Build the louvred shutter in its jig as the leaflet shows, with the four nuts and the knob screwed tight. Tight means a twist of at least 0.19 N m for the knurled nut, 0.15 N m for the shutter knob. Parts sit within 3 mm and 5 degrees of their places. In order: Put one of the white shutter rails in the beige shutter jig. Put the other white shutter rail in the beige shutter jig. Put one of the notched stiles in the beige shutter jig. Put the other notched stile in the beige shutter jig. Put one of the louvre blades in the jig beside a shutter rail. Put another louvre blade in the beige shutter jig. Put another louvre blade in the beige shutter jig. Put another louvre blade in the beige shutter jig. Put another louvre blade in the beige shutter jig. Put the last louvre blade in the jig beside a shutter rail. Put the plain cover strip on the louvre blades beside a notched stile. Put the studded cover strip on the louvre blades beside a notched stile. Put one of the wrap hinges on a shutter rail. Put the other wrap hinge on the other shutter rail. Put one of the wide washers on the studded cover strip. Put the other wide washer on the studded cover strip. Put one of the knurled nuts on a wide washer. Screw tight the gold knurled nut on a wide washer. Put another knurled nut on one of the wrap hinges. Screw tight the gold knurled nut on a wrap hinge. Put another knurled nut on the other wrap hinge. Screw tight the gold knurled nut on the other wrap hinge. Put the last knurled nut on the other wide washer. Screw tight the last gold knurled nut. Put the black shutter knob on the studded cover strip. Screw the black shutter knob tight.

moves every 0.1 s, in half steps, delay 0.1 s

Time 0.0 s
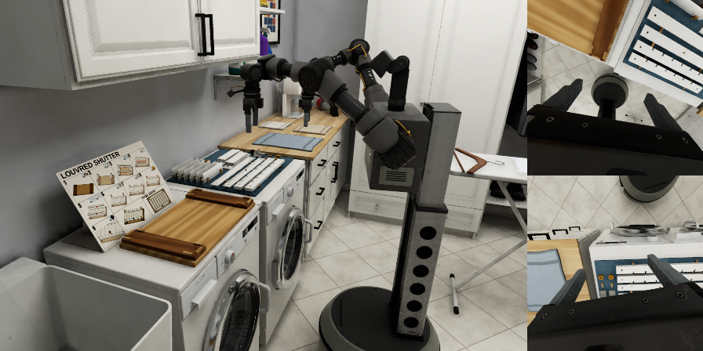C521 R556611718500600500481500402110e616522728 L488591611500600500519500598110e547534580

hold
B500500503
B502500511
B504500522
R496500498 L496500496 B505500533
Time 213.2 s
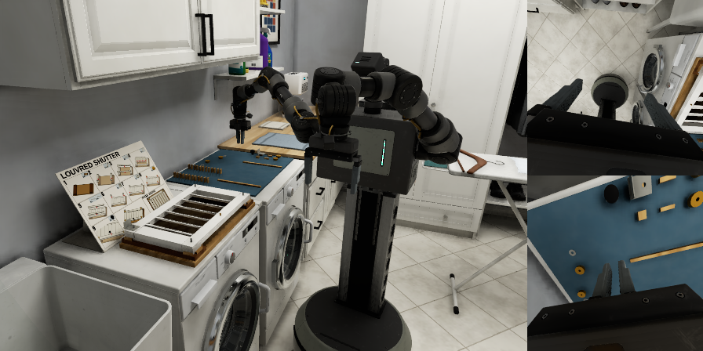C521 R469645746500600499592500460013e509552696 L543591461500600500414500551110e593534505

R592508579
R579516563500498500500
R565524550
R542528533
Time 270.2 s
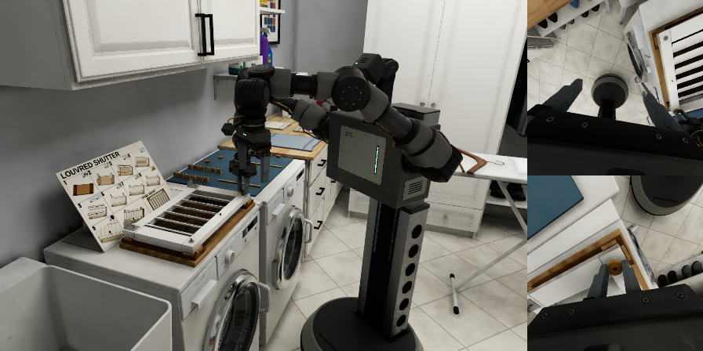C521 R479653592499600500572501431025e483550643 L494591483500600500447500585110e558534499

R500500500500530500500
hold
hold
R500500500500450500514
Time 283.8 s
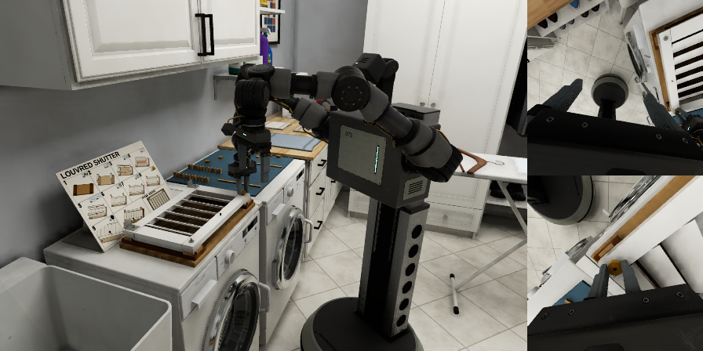C521 R479654592500600500416500445024e484545640 L494591483500600500447500585110e558534499

R502500500500628500493
R500500500500628500504
R500500500500626500500e497508506
R500500500500626500500
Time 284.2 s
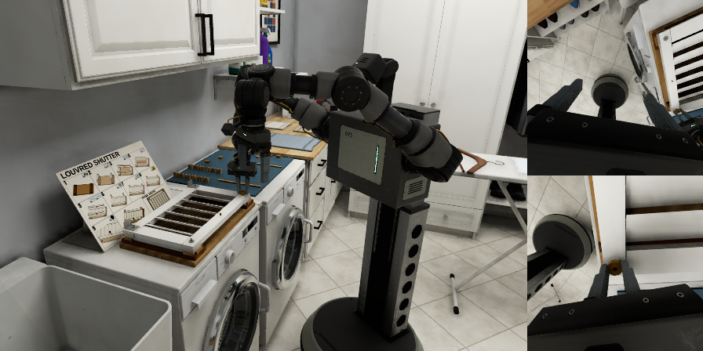C521 R479654592500600500405500531023e484546641 L494591483500600500447500585110e558534499

R500500500500628500500
R500500500500628500500
R500500500500626500500e497508506
R500500500500626500500
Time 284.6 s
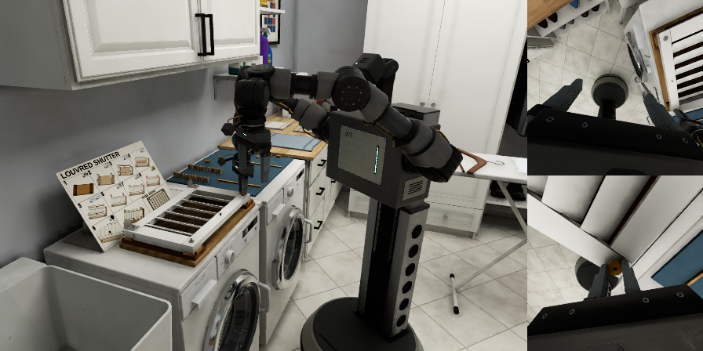C521 R479654592500600500465500594023e484547641 L494591483500600500447500585110e558534499

R500500500498628500500
R500500500498626500500
R500500500500628500500
R500500500500628500500e495510506
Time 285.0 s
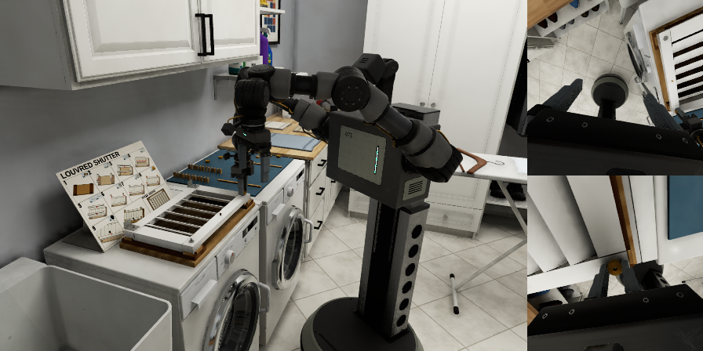C521 R479654592500600500551500586023e483548642 L494591483500600500447500585110e558534499

R500498500500628500500
R500498500500626500500
R502500500500626500500
R502500500498626500500
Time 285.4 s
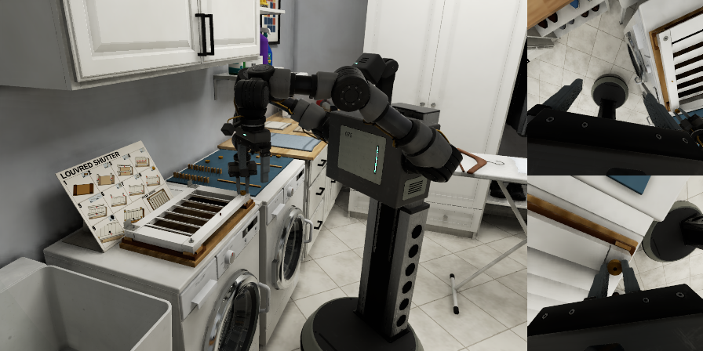C521 R479654592500600500599500513023e483549643 L494591483500600500447500585110e558534499

R502500500498628500500e499508508
R502500500498626500500
R502500500500620498500
R502500500500578498500
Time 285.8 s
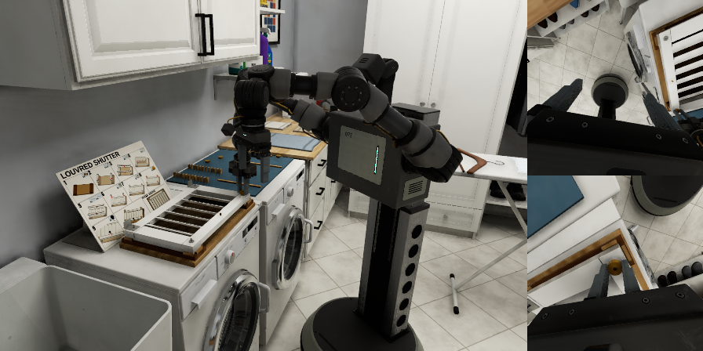C521 R479654592499600500573501431023e483550643 L494591483500600500447500585110e558535499

hold
hold
hold
R502498500500452500514
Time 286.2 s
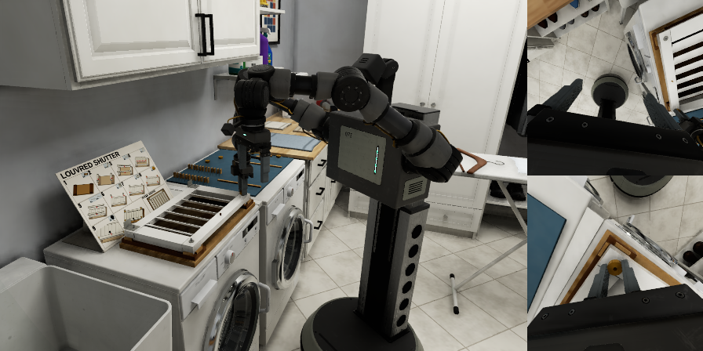C521 R479654592500600500545501411023e482550643 L494591483500600500447500585110e558534499

R502498500500404500508e500502504
R500498500500378500500
R500498500500378500500
R500500500500376500500
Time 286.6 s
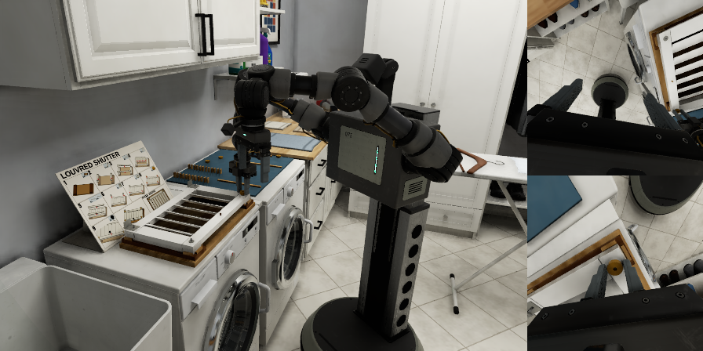C521 R479654592500600500584500446031e483550644 L494591483500600500447500585110e558534499

R500500498500376500500
R500500500500378500500e500498500
R500500500500376500500
R502500500500376500500
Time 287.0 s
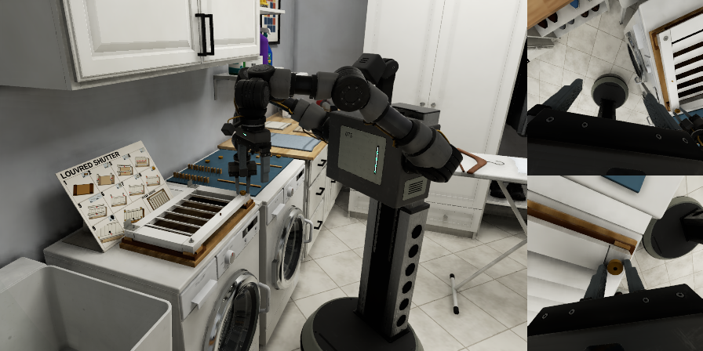C521 R479654592500600500596500530031e483549643 L494591483500600500447500585110e558534499

R500500500500378502500e502498498
R500498500500378502500
R500498500500376500500
R500498500500378500500
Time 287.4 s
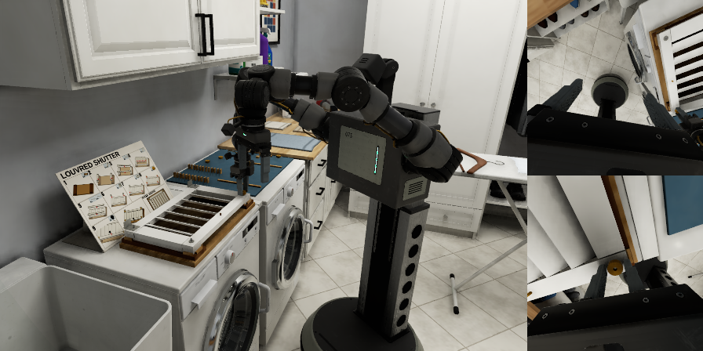C521 R479654592500600500538500592031e483548642 L494591483500600500447500585110e558535499

R500500500500378500500e500498498
R502500500500378502500
R502500500500376502500
R500500500500376500500
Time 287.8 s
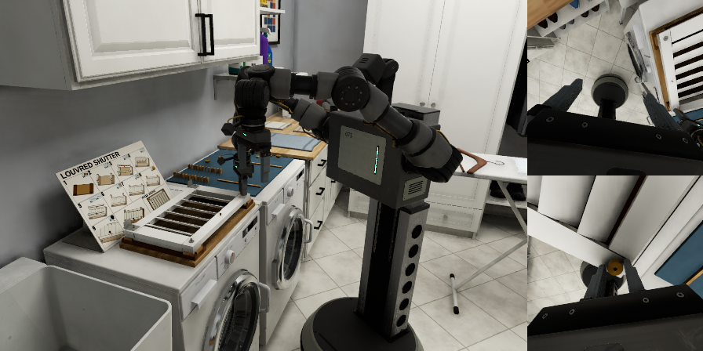C521 R479654592500600500455500589031e484547642 L494591483500600500447500585110e558534499

R500500498500378500500e498500498
R500500500500376500500
R500500500500376500500
R500500500500376500500
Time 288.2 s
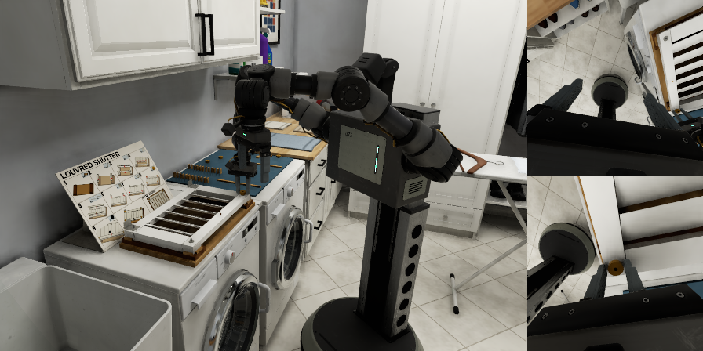C521 R479654592500600500403500523031e484547641 L494591483500600500447500585110e558534499

R500498500500378500500e502498500
R502498500500376502500
R500500500500392502482
R500500500500472500500
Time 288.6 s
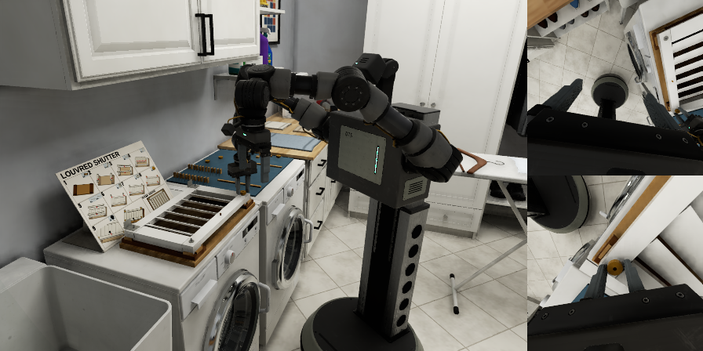C521 R479654592500600500420500440031e484546641 L494591483500600500447500585110e558534499

R500500500500558498500
R500500500500606500500
R500500500500616500500e497508506
R500500500500616500500
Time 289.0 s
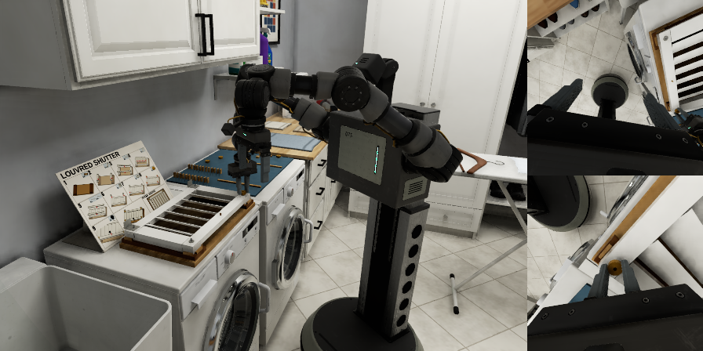C521 R479654592500600500411500455023e484545640 L494591483500600500447500585110e558534499

R500500500500618500500
R500500500500618500500
R500500500500618500500
R500500500498616500500e497508508
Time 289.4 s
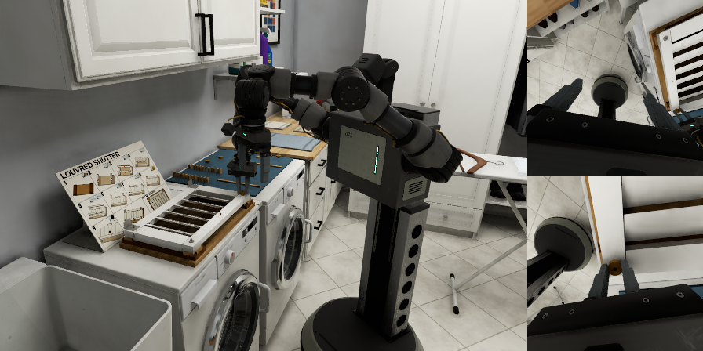C521 R479654592500600500406500535023e484546641 L494591483500600500447500585110e558534499

R500500500498618500500
R500500500498618500500
R500500500500618498500e497508506
R500500500498618498500
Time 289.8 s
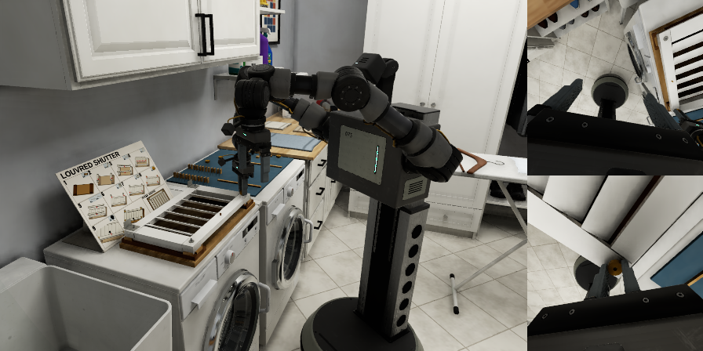C521 R479654592499600500462500593023e483547641 L494591483500600500447500585110e558534499

R500500498498616500500
R500500500500616500500
R500500500500616500500
R500500500500618500500e497508506
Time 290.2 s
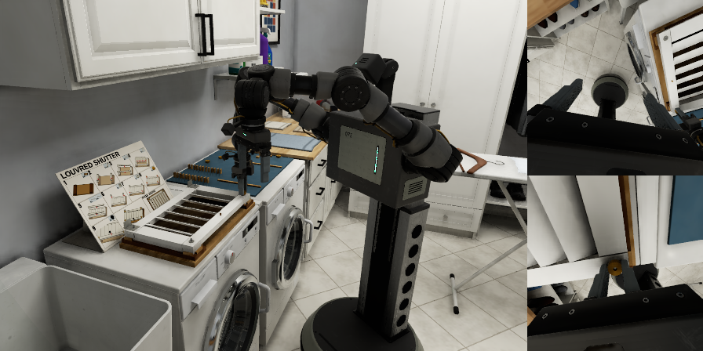C521 R479654592500600500542500591023e483548642 L494591483500600500447500585110e558534499

R500500500500618500500
R500500500500618500500
R500500500500616500500
R500500500500616500500e497506506
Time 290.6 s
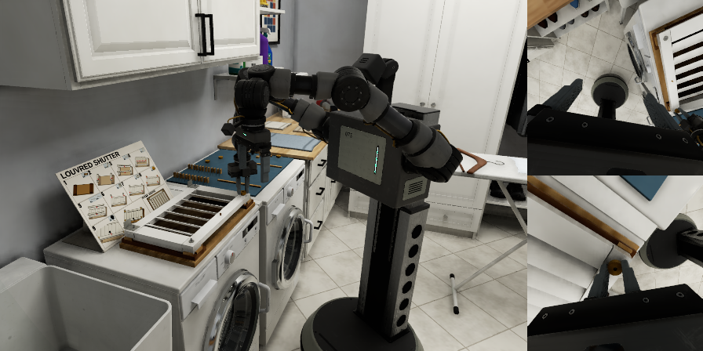C521 R479654592500600500596500530023e483549643 L494591483500600500447500585110e558534499

R500500500498618500500
R500500500498618500500
R500500500500608500500
R500500500500570500500
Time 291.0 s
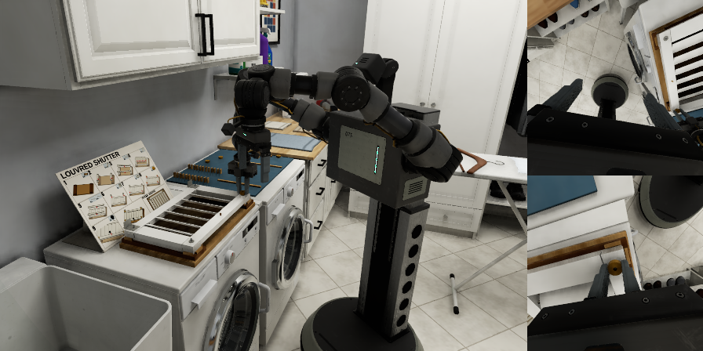C521 R479654592500600500587500450023e483550643 L494591483500600500447500585110e558534499

R500500500500530500500
hold
hold
R500500500500530500500
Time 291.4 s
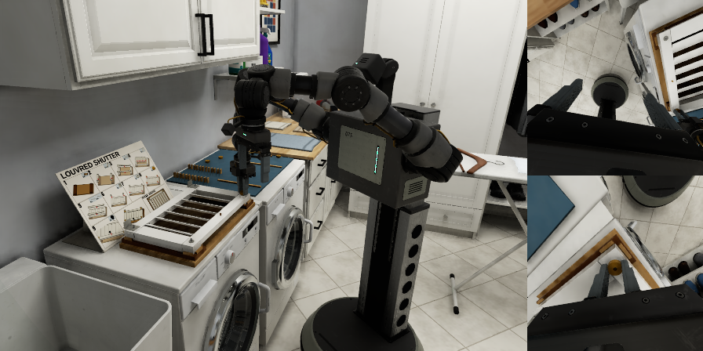C521 R479654592500600500567500426023e483550643 L494591483500600500447500585110e558534499

R500500500500554500500e498508504
R500500500500546500500
hold
hold
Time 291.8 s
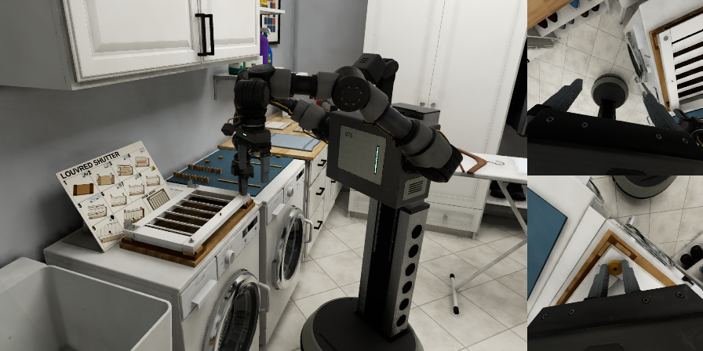C521 R479654592500600500548500412023e482551644 L494591483500600500447500585110e558534499

hold
R500500500500504500514
R500500500500504500508
hold
hold
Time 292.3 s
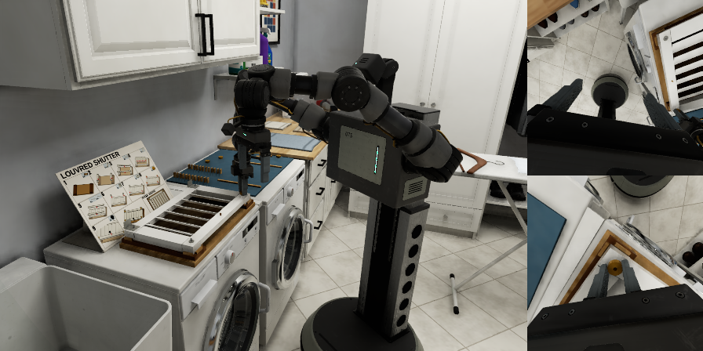C521 R479654592500600500546500411032e482551644 L494591483500600500447500585110e558534499

R500488500
R502466500
R499456512
R492462535500498500500
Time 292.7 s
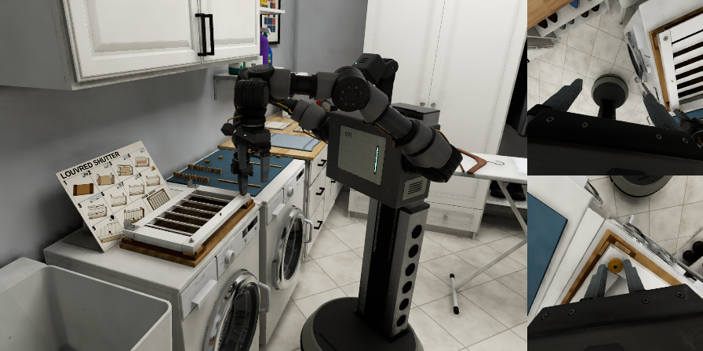C521 R479651592500600500545500411031e483549644 L494591483500600500447500585110e558534499

R485476563
R478486588500498500500
R476494606
R478496620500498500500
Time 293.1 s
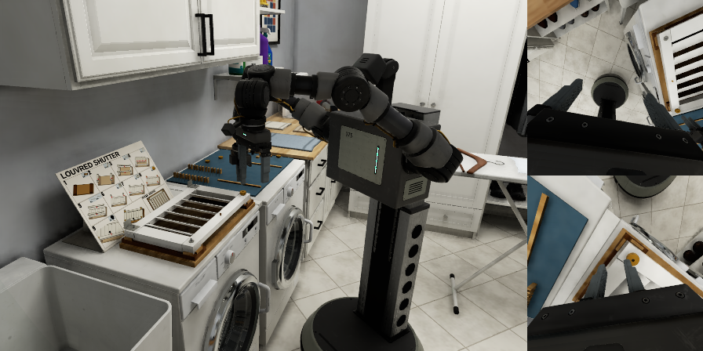C521 R476645603500600500546500411031e489548657 L494591482500600500447500585110e558534499

R485498629502498500507e557532613
R495500632502496500500e569516599
R505500631e577506587
R512498624502498500500e580502578
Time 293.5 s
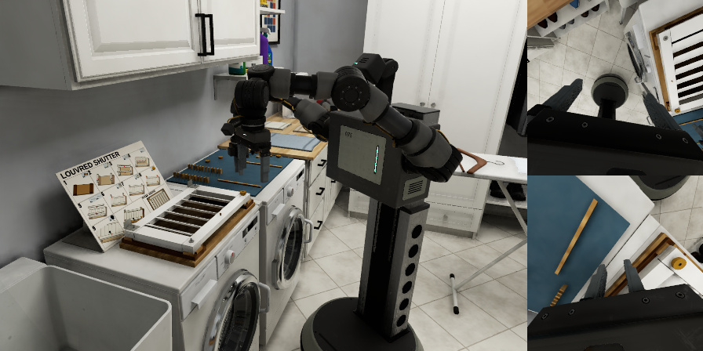C521 R473645629500600499547499412034e500554680 L494591483500600500447500585110e558534499

R519500619502498500500e583482562
R526500620502498500500e587472548
R534498621504498500500e590470543
R542498622504496500500e592470537
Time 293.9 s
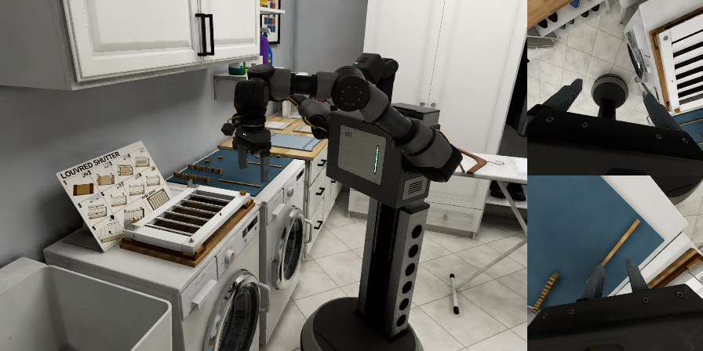C521 R476645654500600499549499413038e517553694 L494591483500600500447500585110e558534499

R548498624
R552498625502498500500
R554498625500498500500
R557498621
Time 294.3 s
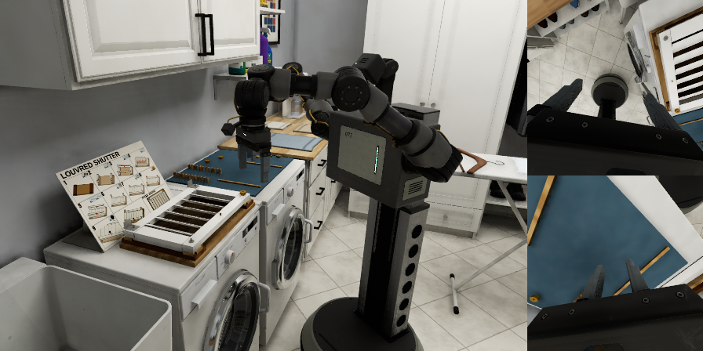C521 R486645679500600500551500414038e536547700 L494591483500600500447500585110e558534499

R557498621502498500500
R557500619502496500500
R557500619
R557498621502498500500
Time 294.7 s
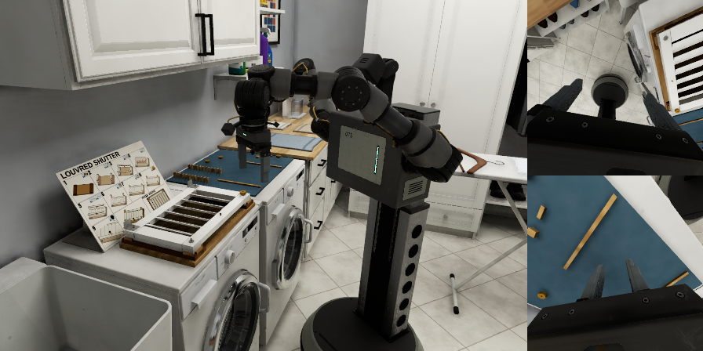C521 R498645703500600499553500415038e552543702 L494591483500600500447500585110e558534499

R557498621502498500500
R557500619
R557504619502498498500
R553512613502496500500
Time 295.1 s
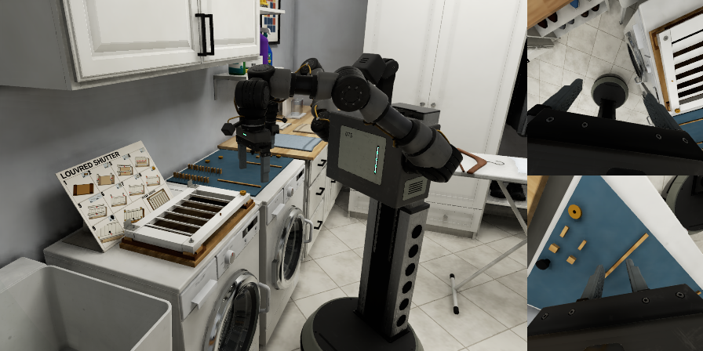C521 R509645728500600499554500416038e559544703 L494591483500600500447500585110e558534499

R547522600
R535536579500498500500
R526548555
R513550528
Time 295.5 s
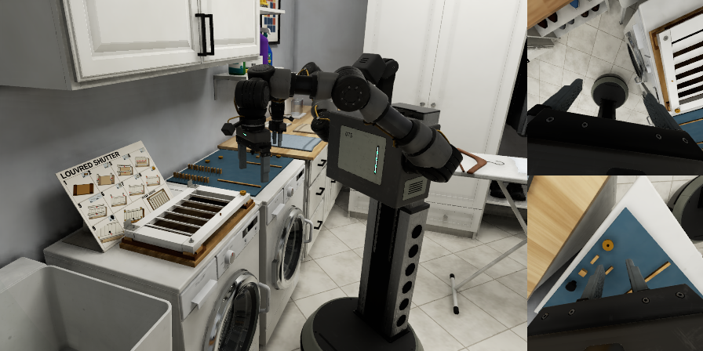C521 R519649749499600499556500417038e558549706 L494591483500600500447500585110e558534499

R505542511
R500524502
R500506498502500500500
hold
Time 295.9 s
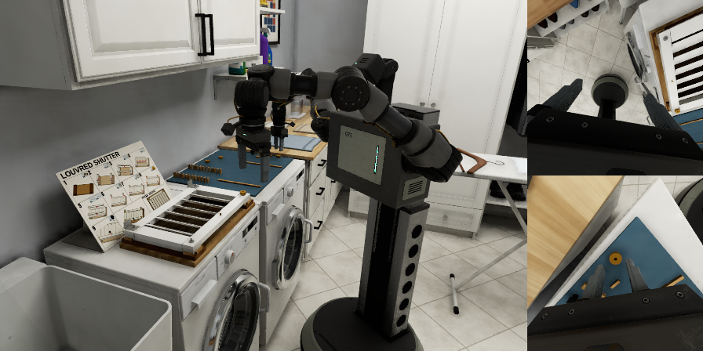C521 R521658753500600499556499417038e557556709 L494591483500600500447500585110e558534499

hold
R500502500
R500516500
R500530500
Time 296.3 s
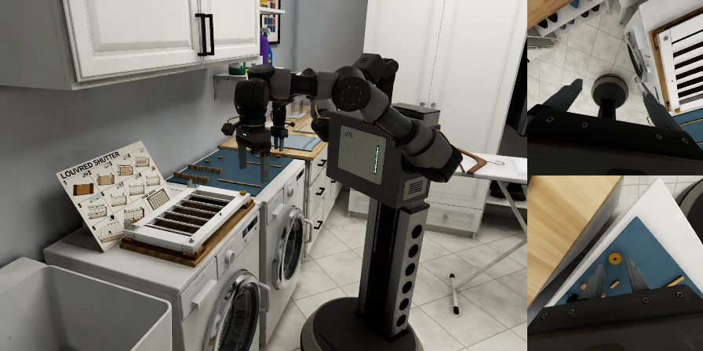C521 R521658752500600500556500417038e557555709 L494591483500600500447500585110e558534499

R500538498
R500536498
R500528498
R500520498
